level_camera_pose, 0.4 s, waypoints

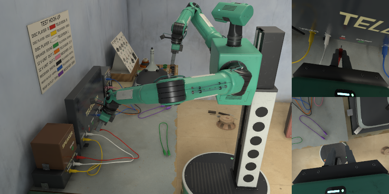R 160 539 1591, -14 99 2, 11 0 99, 30. L -260 738 1139, -49 87 6, 11 -1 99, 11. Base. Camera 809, -1 44 90, 100 2 0
R540635648486599502511500599030 L435685535451587506511499599011 B500500500

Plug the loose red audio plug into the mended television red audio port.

L434685535451587505511500599000
